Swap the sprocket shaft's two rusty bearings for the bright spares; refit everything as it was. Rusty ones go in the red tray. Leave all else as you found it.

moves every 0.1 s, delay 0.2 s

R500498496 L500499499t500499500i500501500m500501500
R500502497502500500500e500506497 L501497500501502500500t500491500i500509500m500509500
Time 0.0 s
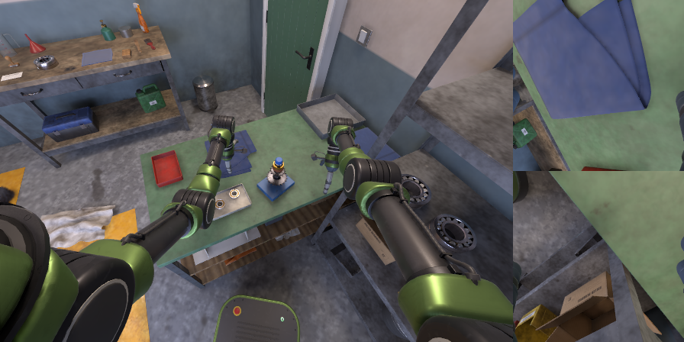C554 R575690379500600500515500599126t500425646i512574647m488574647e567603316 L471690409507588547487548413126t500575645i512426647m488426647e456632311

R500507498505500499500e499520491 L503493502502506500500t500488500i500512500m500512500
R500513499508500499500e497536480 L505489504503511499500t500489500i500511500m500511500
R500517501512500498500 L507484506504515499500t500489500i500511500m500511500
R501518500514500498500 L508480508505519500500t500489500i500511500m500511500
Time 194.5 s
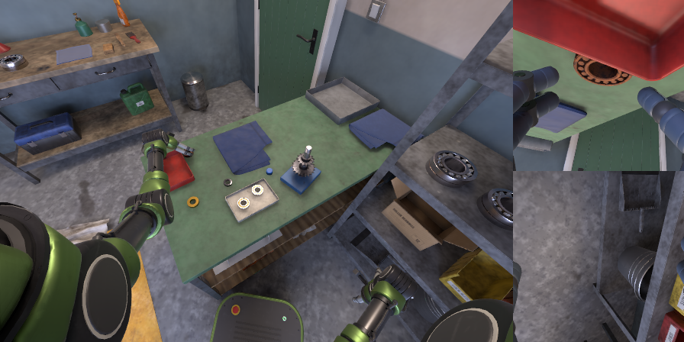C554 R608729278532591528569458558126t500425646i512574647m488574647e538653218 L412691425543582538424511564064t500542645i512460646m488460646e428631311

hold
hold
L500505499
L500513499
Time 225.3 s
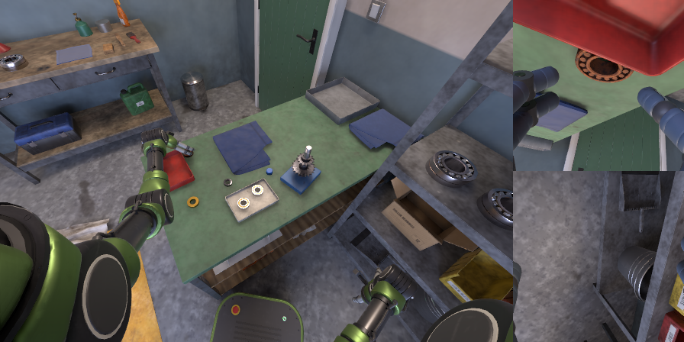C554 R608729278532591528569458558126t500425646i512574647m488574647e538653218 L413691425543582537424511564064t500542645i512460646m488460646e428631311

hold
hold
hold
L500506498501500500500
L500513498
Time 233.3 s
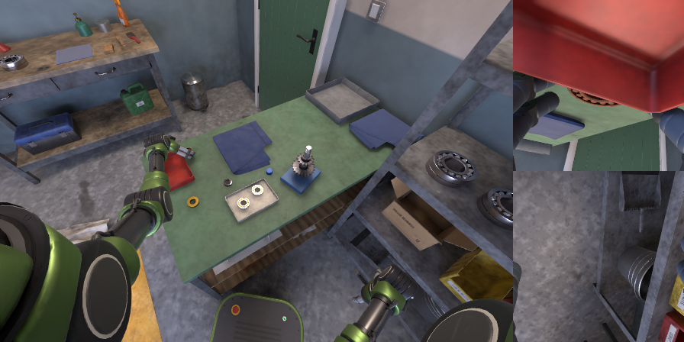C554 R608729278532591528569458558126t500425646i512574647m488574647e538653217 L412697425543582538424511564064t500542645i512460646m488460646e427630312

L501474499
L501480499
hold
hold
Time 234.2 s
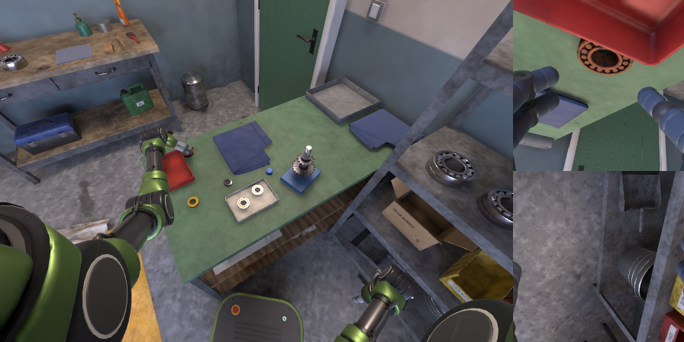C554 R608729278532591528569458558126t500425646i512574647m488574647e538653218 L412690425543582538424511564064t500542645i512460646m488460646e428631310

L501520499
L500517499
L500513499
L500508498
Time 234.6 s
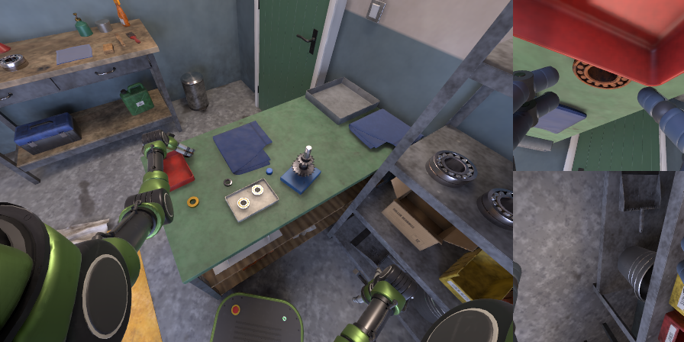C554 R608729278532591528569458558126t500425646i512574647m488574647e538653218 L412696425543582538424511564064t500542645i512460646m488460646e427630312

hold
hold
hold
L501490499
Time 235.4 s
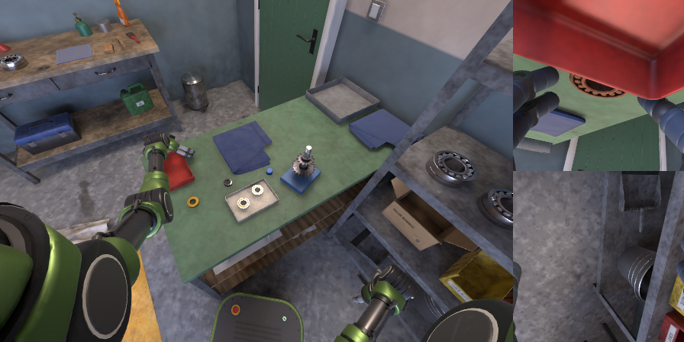C554 R608729278532591528569458558126t500425646i512574647m488574647e538653217 L412694424543582538424511564064t500542645i512460646m488460646e427631311

L500489499
hold
hold
hold
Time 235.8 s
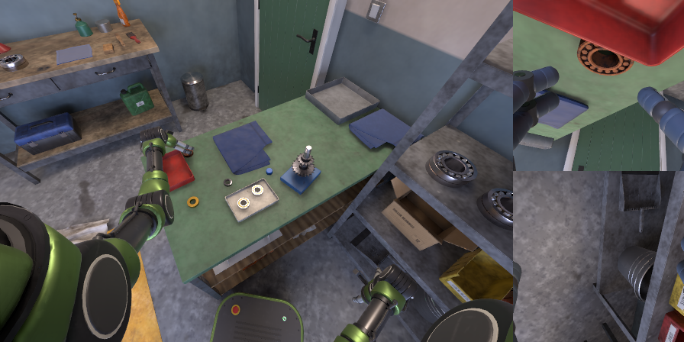C554 R608729278532591528569458558126t500425646i512574647m488574647e538653218 L412690425543582538424511564064t500542645i512460646m488460646e428632310

L501505499
L501512499
L501519499
L501520499
L500517499
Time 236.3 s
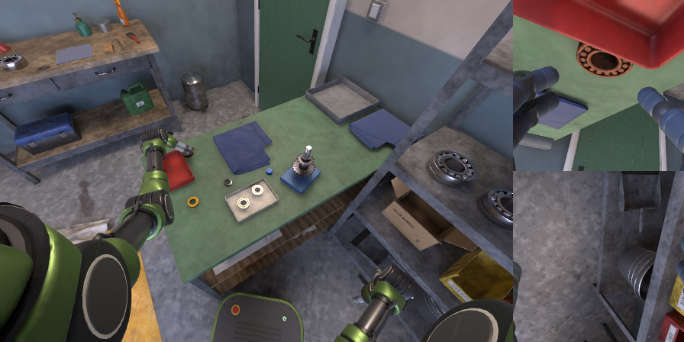C554 R608729278532591528569458558126t500425646i512574647m488574647e538653218 L412693425543582538424511564064t500542645i512460646m488460646e427631311

L500513499
L500508498
hold
hold
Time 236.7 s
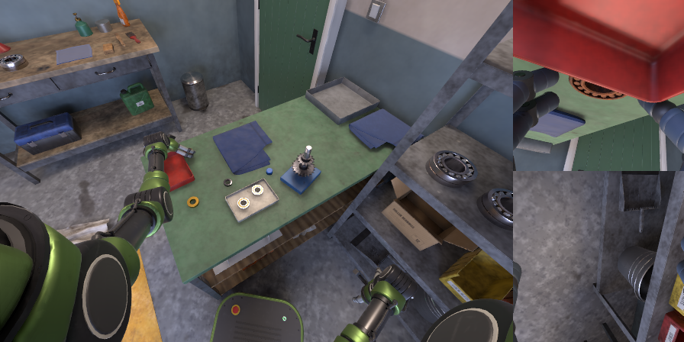C554 R608729278532591528569458558126t500425646i512574647m488574647e538653217 L412698425544582538424511564064t500542645i512460646m488460646e427630312

hold
L501490499
L501480499
L501473499
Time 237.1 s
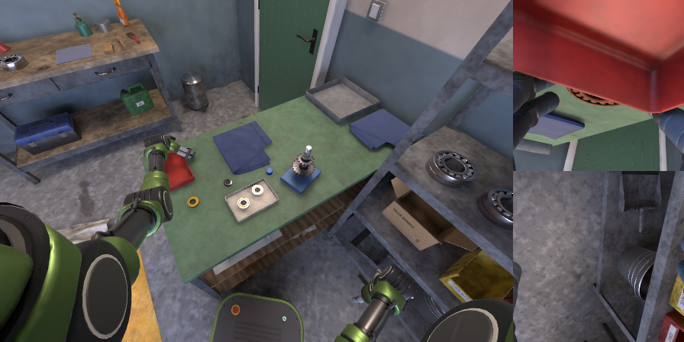C554 R608729278532591528569458558126t500425646i512574647m488574647e538653218 L412698425543582538424511564064t500542645i512460646m488460646e427630312

L501474499
L501481499
hold
hold
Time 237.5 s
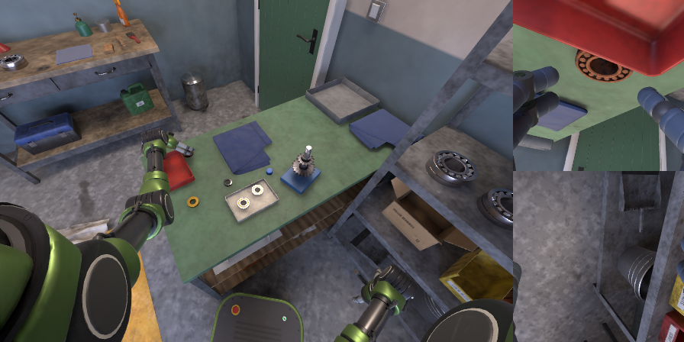C554 R608729278532591528569458558126t500425646i512574647m488574647e538653218 L412691425543582538424511564064t500542645i512460646m488460646e428631310

hold
hold
L500505499
L499512499
L500518499
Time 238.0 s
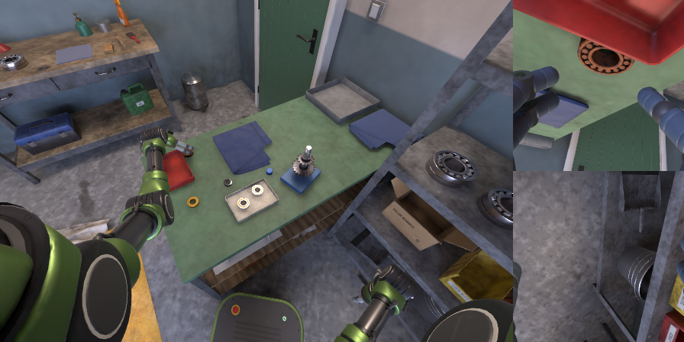C554 R608729278532591528569458558126t500425646i512574647m488574647e538653218 L413690425543582538424511564064t500542645i512460646m488460646e428631310

L500520499
L500517499
L500514498
hold
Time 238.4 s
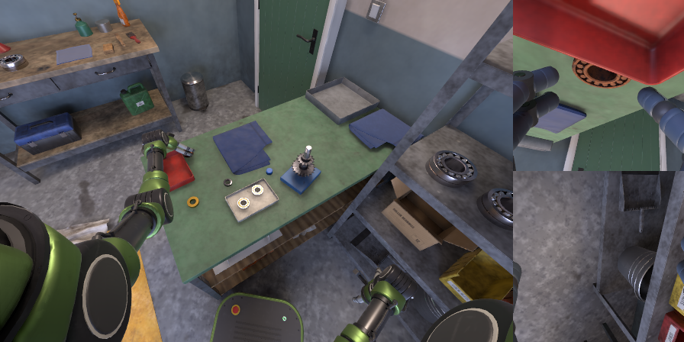C554 R608729278532591528569458558126t500425646i512574647m488574647e538653218 L412697425544582538424511564064t500542645i512460646m488460646e427630312

hold
hold
L501499499
hold
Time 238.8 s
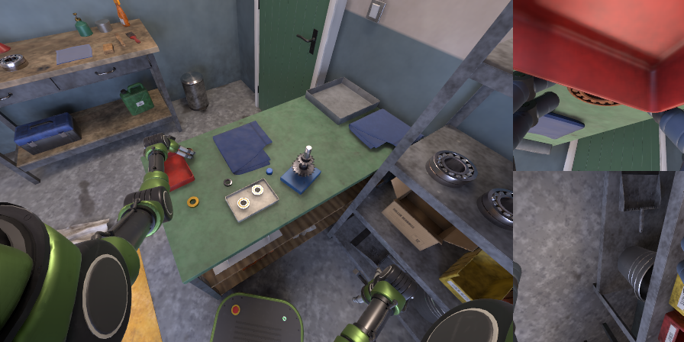C554 R608729278532591528569458558126t500425646i512574647m488574647e538653218 L412699425543582538424511564064t500542645i512460646m488460646e427630312

hold
L500490499
L500481499
L500474499
L501474498
L501481499
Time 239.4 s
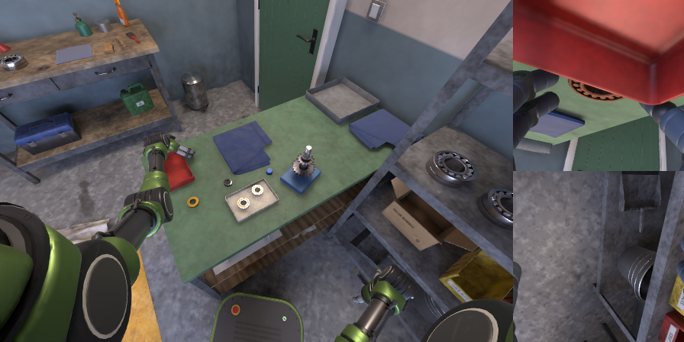C554 R608729278532591528569458558126t500425646i512574647m488574647e538653217 L412695425543582538424511564064t500542645i512460646m488460646e427631311

L501489499
hold
hold
hold
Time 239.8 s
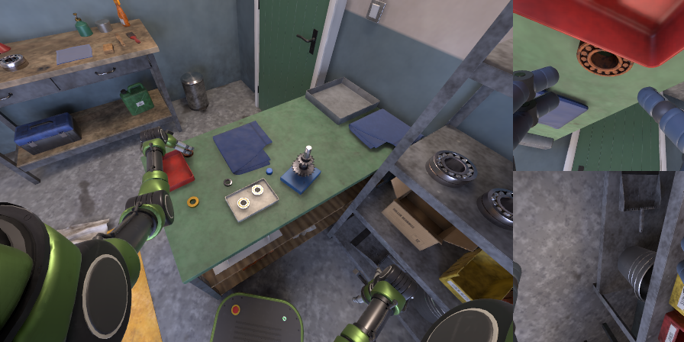C554 R608729278532591528569458558126t500425646i512574647m488574647e538653218 L412690425543582538424511564064t500542645i512460646m488460646e428632310

L501505499
L501512499
L501518499
L500520499
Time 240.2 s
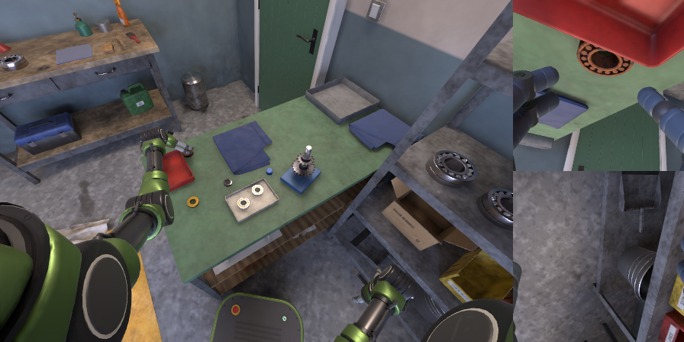C554 R608729278532591528569458558126t500425646i512574647m488574647e538653218 L412692425543582538424511564064t500542645i512460646m488460646e427631311

L500517499
L500513499500499501500
L501508499
hold
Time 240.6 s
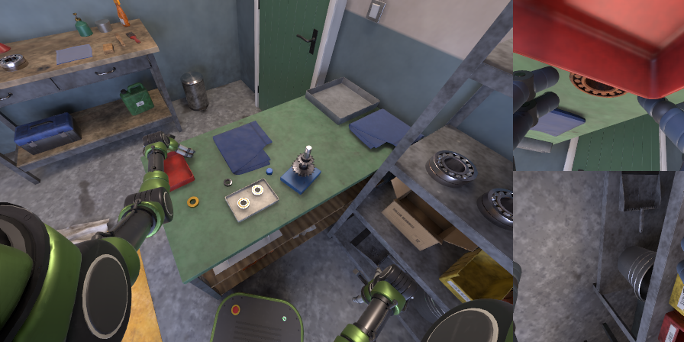C554 R608729278532591528569458558126t500425646i512574647m488574647e538653217 L412698425543582538424511564064t500542645i512460646m488460646e427630312

L501501499500500500500
hold
hold
hold
L500490499
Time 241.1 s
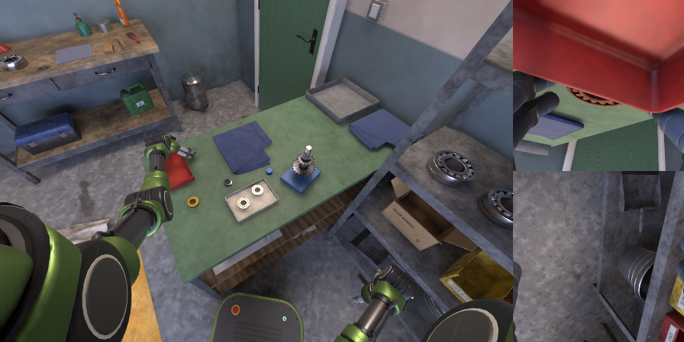C554 R608729278532591528569458558126t500425646i512574647m488574647e538653218 L412699425543582538424510564064t500542645i512460646m488460646e427630312

L500481499
L500473499
L501473498
L501480498
hold
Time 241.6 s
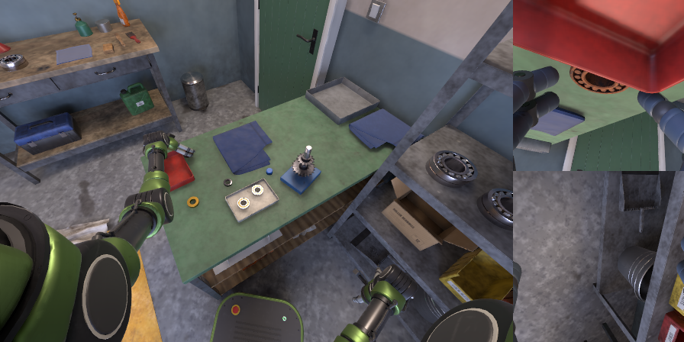C554 R608729278532591528569458558126t500425646i512574647m488574647e538653217 L412693425543582538423510564064t500542645i512460646m488460646e428631310

hold
hold
hold
L500506499
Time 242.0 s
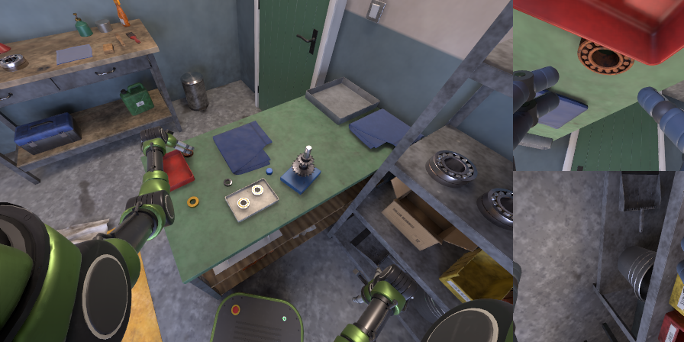C554 R608729278532591528569458558126t500425646i512574647m488574647e538653217 L412690425543582538424511564064t500542645i512460646m488460646e428632310

L500513499
L500519499
L500519499
L500517499
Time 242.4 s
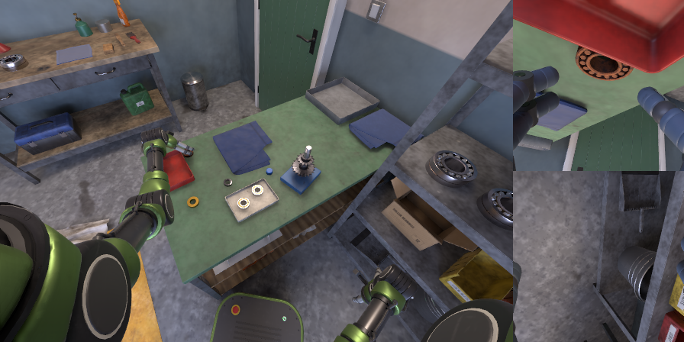C554 R608729278532591528569458558126t500425646i512574647m488574647e538653218 L412694425543582538424511564064t500542645i512460646m488460646e427631311

L501513499
L501508499
hold
hold
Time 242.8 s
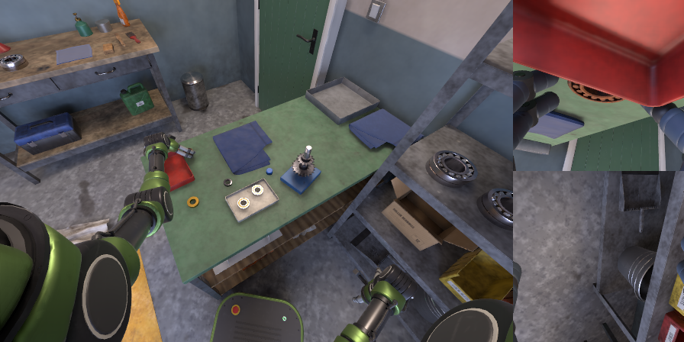C554 R608729278532591528569458558126t500425646i512574647m488574647e538653218 L412699425543582538424511564064t500542645i512460646m488460646e427630312

hold
L500490499
L500481499
L500474499
L501474498
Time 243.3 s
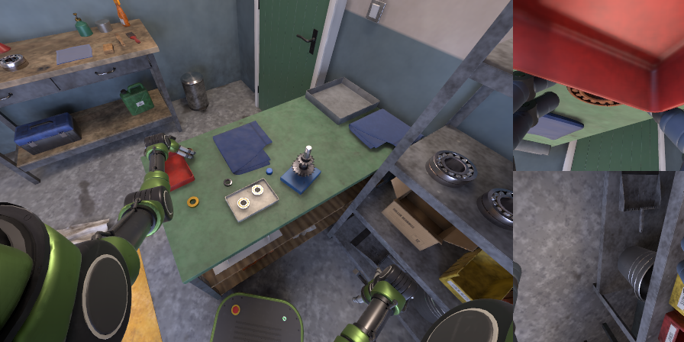C554 R608729278532591528569458558126t500425646i512574647m488574647e538653217 L412697425543582538424511564064t500542645i512460646m488460646e427630312

L501481498
L501488499
hold
hold
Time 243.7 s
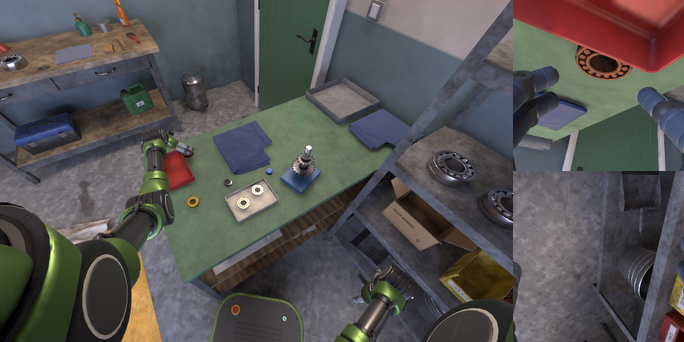C554 R608729278532591528569458558126t500425646i512574647m488574647e538653218 L412690425543582538423511563064t500542645i512460646m488460646e428632310

hold
L500499499
L500503499
L500510498
L500516498500501500500
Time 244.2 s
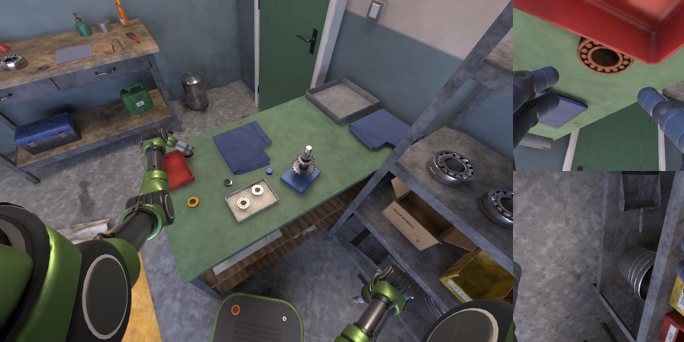C554 R608729278532591528569458558126t500425646i512574647m488574647e538653218 L412690425543582538424511564064t500542645i512460646m488460646e428631310

L500519498
L500518499
L500515499
L500511499
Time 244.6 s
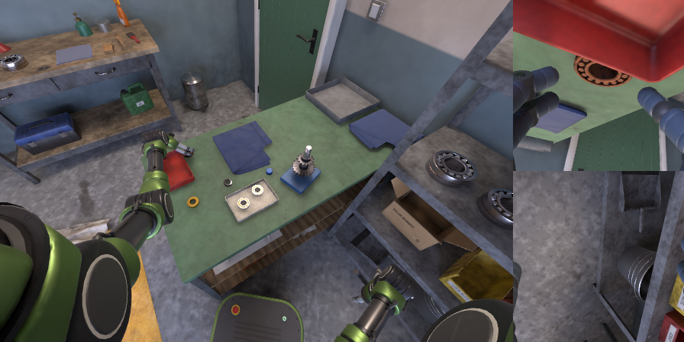C554 R608729278532591528569458558126t500425646i512574647m488574647e538653218 L412695425543582537424511564064t500542645i512460646m488460646e427630312

hold
hold
hold
hold
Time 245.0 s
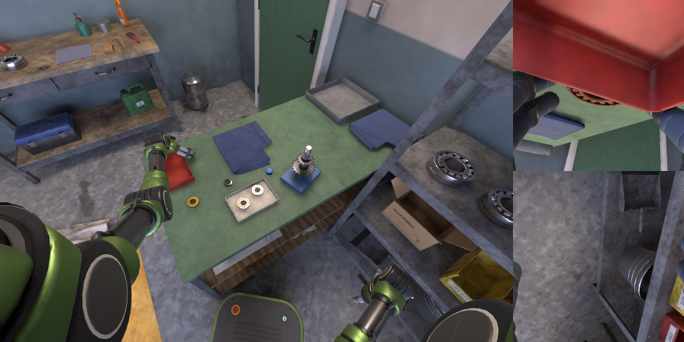C554 R608729278532591528569458558126t500425646i512574647m488574647e538653218 L412699425543582537424511564064t500542645i512460646m488460646e427629313

L501490499
L501481499
L501473499
L501473498
L501481498
